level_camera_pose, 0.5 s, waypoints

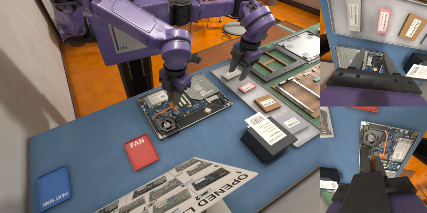R 31 454 393, 0 100 0, -74 0 67, 16. L 303 469 540, 0 100 0, 46 0 -89, 50. Base. Camera 1390, -3 78 62, 100 4 0
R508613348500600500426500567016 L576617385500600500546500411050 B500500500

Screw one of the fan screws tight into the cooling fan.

R507613348500600500421500438000 L576617385500600500545500411050
